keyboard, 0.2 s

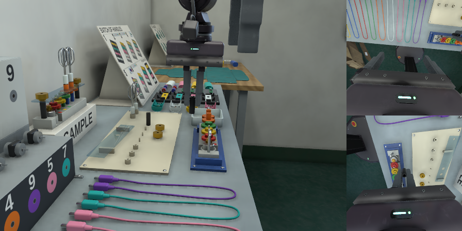R 44 155 627, -1 100 0, -100 -1 10, 11. L 85 18 392, 0 100 0, 9 0 100, 110. Base. Camera 1082, 1 29 96, 100 -2 0

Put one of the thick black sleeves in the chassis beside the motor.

R> d21 r8 s27 x2
